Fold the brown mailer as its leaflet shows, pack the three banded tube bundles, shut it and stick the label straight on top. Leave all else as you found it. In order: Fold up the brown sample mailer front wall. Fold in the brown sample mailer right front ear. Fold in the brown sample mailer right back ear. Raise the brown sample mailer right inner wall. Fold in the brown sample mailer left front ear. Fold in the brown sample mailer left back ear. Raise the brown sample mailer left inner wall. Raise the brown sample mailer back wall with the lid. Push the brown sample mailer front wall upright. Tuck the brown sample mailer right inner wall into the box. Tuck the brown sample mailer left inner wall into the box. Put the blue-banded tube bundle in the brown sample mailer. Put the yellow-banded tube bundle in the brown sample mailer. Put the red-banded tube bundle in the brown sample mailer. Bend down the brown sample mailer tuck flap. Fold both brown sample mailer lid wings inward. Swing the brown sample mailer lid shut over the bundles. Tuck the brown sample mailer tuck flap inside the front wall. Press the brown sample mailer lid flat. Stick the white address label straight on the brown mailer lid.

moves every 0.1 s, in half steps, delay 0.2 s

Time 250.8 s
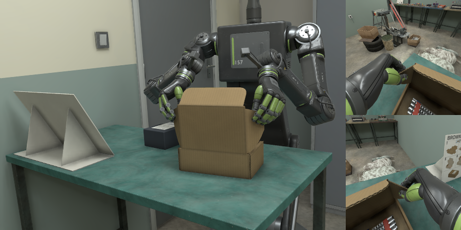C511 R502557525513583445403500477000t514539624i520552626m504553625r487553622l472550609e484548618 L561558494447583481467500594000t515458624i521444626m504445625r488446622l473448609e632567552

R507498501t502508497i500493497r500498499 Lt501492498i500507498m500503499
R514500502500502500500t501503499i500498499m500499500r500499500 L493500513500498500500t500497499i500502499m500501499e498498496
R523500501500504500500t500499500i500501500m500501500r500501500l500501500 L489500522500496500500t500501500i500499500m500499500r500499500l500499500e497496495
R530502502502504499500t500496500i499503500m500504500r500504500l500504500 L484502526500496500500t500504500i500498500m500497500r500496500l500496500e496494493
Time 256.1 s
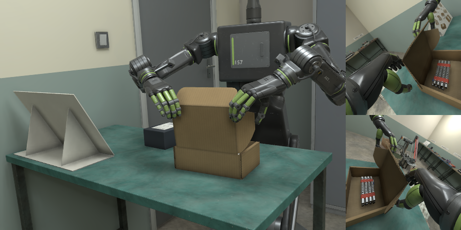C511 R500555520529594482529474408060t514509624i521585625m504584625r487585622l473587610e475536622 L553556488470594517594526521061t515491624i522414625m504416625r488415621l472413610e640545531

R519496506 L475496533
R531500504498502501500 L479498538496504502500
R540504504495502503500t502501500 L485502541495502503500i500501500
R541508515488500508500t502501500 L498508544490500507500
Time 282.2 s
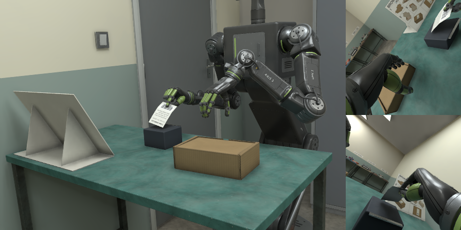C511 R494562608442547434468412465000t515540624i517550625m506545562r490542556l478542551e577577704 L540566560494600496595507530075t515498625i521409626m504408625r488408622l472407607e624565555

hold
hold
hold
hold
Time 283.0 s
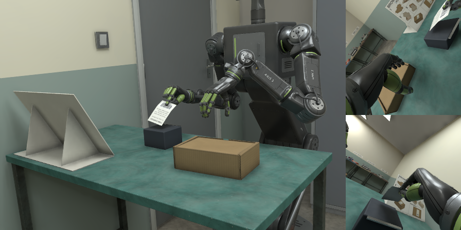C511 R494562607442547434469412465000t514539624i517549625m506545562r490542556l478542551e576578704 L540566560494600496595507530075t515498625i521409626m504408625r488408622l472407607e624565555

Re483498514
Re482498516
Re480498515
Rt504513496i501492497r500501500e479498516
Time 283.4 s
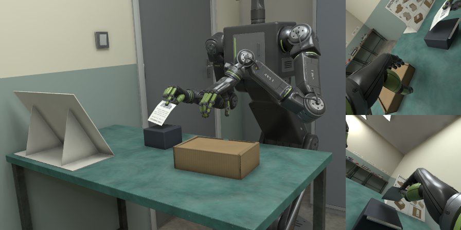C511 R494562607442547434469412465000t514539624i517549625m506545562r490542556l478542551e573577707 L540566560494600496595507530075t515498625i521409626m504408625r488408622l472407607e624565555

Re478498517
Re474496519
Re467494523
R501498501e457490528
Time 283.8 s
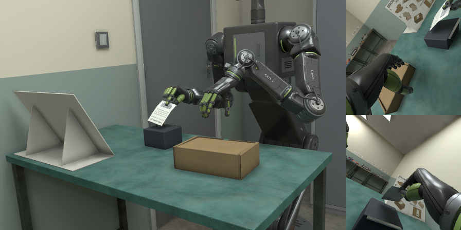C511 R494562607442547434469412465000t515540624i517550625m506545562r490543556l478542551e568577711 L540566560494600496595507530075t515498625i521409626m504408625r488408622l472407607e624565555

Re444486532
Re430480535
R501500501e416474536
Re407466533
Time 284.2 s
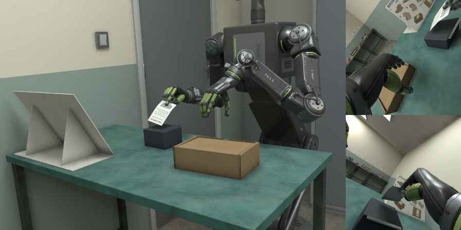C511 R494561607442547434469412465000t515540624i517550625m506545562r490543556l478542551e559575717 L540566560494600496595507530075t515498625i521409626m504408625r488408622l472407607e624565555

Re403460526
R500500500t505512495e406458517
R501502501503500500500e438470507
R501500501e477488503
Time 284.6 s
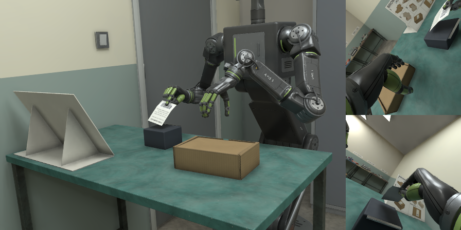C511 R494561607442546433469411465000t515540624i517550625m506545562r490543556l478542551e539568724 L540566560494600496595507530075t515498625i521409626m504408625r488408622l472407607e624565555

Re497498500
hold
hold
R504488501 L502500477501508496500t500493499i500508499m500510500r500509500l500510502
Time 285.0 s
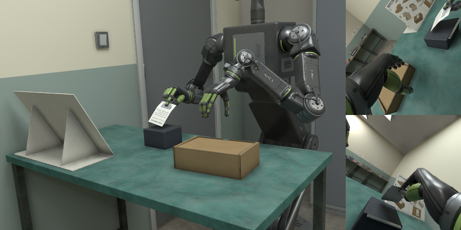C511 R494562607442547434469412464000t515539624i517550625m506545562r490543556l478542551e531564725 L540566560494600496595507530075t515498625i521409626m504408625r488408622l472407607e624565555

R508480500 L503500450504518490500t500490499i500510499m500512500r500512500
R513476493 L507500426505526486500t500490500i500510500m500511500l500509501
R515476484 L508498411505530483500t500496500m500505500
R515482476 L511496399505532483500t500499500i500501500m500499500
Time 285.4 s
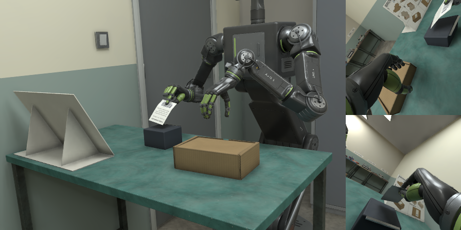C511 R495560608442547434469412464000t515539624i517550625m506545562r490543556l478542551e531563725 L540566555498600497597503524062t515492624i521415625m504416625r488415622l472415609e625563552

R518488467 L513496396505532483500t501493500i500504500m500502500
R523488444 L515498395504530484500t500498500i500501500m500501500
R531488422500498503500e502542411 L515500395503530486500t500494500i500504500m500503500
R535490412e505540399 L521502398501532484500t500501500i500499500m500499500
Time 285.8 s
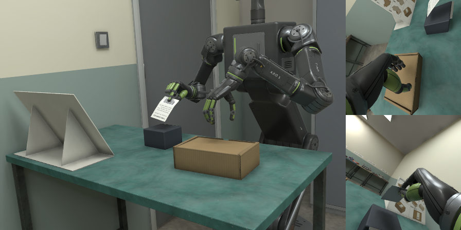C511 R498556602442547434469412464000t515539624i517550625m506545562r490543556l478542551e531567719 L543566534511599501599489500052t515487624i521420625m504420625r488420622l472418609e625552542

R536492410e512534398 L526502400501532484500m500499500
R535494412501500501500e515526401 L527500420500526489500
R534494413e518518403 L523498444497520492500
R534496416501498501500e519512408 L514498471t500501500
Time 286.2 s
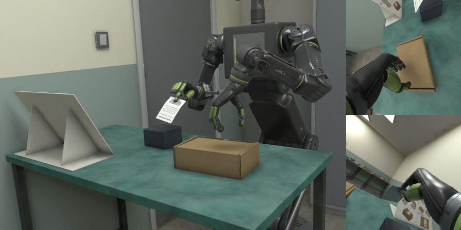C511 R505554583442547434470412464000t515539624i517550625m506545562r490543556l478542551e533576698 L547567511523597500595478477048t515484624i521422625m504421625r488420622l472418609e620540535

R534496413500498503500e521504409
R534498413e522498410
R534498413501498501500e522494413 L500498503500500500500
R535500414501498501500e522490416
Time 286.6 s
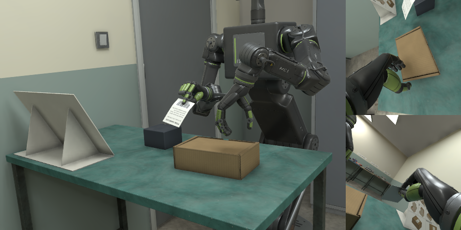C511 R512554563441547434472412463000t515539624i517550625m506545562r490543556l478542551e537579677 L551567502526597497591474468050t515485624i521421625m504420625r488420622l472418609e618535533

R538500417e510480418
R541502420e486466417
R542504424501500501500e474458420
R540508441e482462432
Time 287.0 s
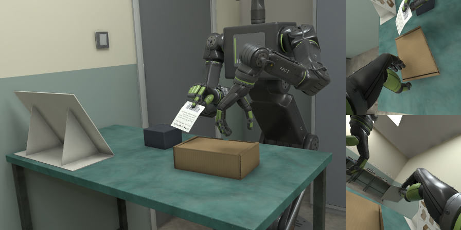C511 R520555543441547434473412462000t515539624i517550625m506545562r490543556l478542551e542576657 L551567502526597497591475468050t515485624i521421625m504420625r488420622l472418609e618536533

R536510462e492472453
R532508478e495478468
R525504485e494480475
R513502495e494488486
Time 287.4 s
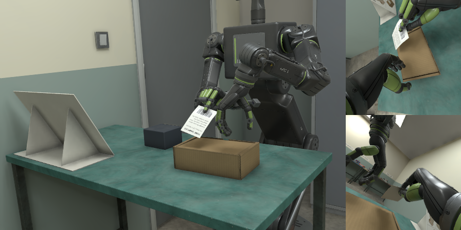C511 R528557530440547435473412462000t515539624i517550625m506545562r490543556l478542551e538568643 L551567502526597497591474468050t515486624i521421625m504420625r488420622l472418609e618536533

Re498496496
hold
hold
hold
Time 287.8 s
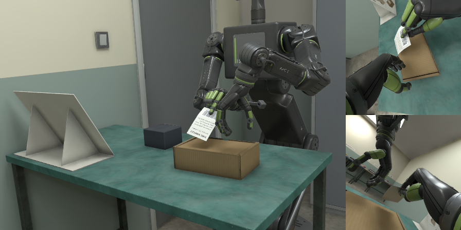C511 R532558527441547434473412462000t515539624i517550625m506545562r490543556l478542551e537566640 L551567502526597497591474468050t515486624i521421625m504420625r488420622l472418609e618536533

hold
L499498504
R500496506
Rt505513495i501493497 L499496504
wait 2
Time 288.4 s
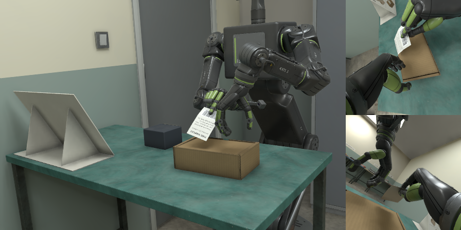C511 R532558528441547434473412461000t515539624i517550625m506545562r490543556l478542551e537566640 L550567503526597497591475468050t515486624i521421625m504420625r488420622l472418609e618536533

hold
R500502503496498496500
R500504506493496490500e487496502
R499508507490496487500e477492500
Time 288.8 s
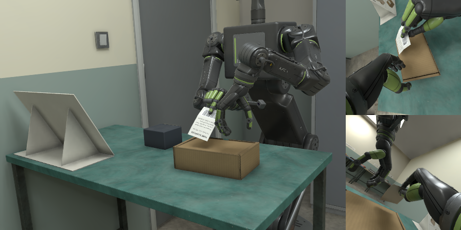C511 R532558528441547434473412461000t516540624i517551625m506545562r490543556l478542551e537566640 L550567503526597497591474468050t515486624i521421625m504420625r488420622l472418609e617536533

R497508509487496485500e476490499
R497510509488496483500e476492502
R499510510488496483500e477490500
R497508509490496485500e482492502
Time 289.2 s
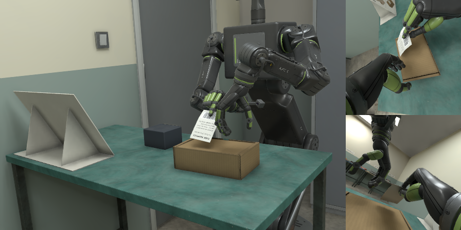C511 R532559528446547430467412466000t516540624i517551625m506545562r490543556l478542551e533565641 L550567503526597497591475468050t515486624i521421625m504420625r488420622l472418609e617536533

R500506506493496487500e489494500
hold
R499498504499500499500
hold
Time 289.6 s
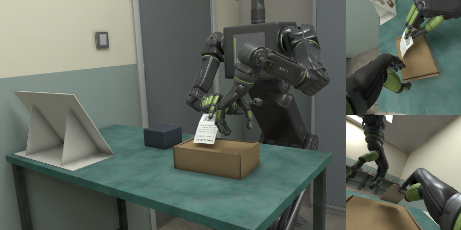C511 R532562529455547424457414473000t516540624i517551625m506545562r490543556l478542551e529564641 L550567503526597497591475468050t515486624i521421625m504420625r488420622l472418609e617536533

R500498503
L499498504
R499502499500498503500e494494494 L487498507
R497510497e489488492 L475500512
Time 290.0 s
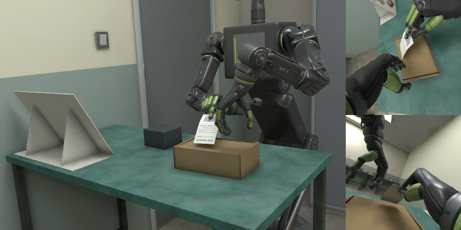C511 R532562529455547424456414473000t516540624i517551625m506545562r490543556l478542551e529564642 L550567503526597497591475468050t515486624i521421625m504420625r488420622l472418609e618536533

R497518503500498503500e487488493 L464500515
R503522508e493496499 L458502518
R507526513501500501500e501504504 L459506519
R510530515 L462510519500502500500
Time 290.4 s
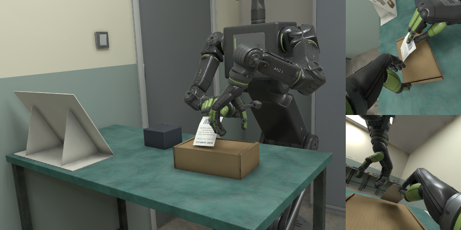C511 R532565529455546423458413472000t516540624i517551625m506545562r490543556l478542551e527562641 L545567504526597497591475468050t515486624i521421625m504420625r488420622l472418609e613535534

R509530517 L466512518
R507532515 L469518518
R507532513 L471520519
R507526510 L474520519
